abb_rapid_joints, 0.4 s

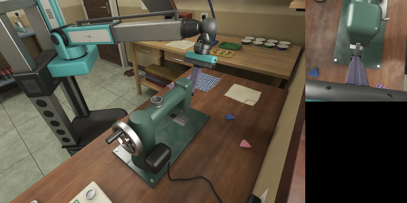R joints 28 95 323 -19 -100 -76, 729 -458 135, -24 -24 -94, -71 70 0, 0. Torso joints 570. Camera 535 -1058 564, 1 78 -62, 100 -7 -7
MoveAbsJ [27.9,94.9,323.3,-19.3,-100.2,-75.6], vmax, fine, tool0;
g_MoveTo 0.0;
Set_torso [569.9];

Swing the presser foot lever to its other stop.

MoveAbsJ [28.5,94.1,319.9,-19.3,-99.4,-76.0], vmax, fine, tool0;
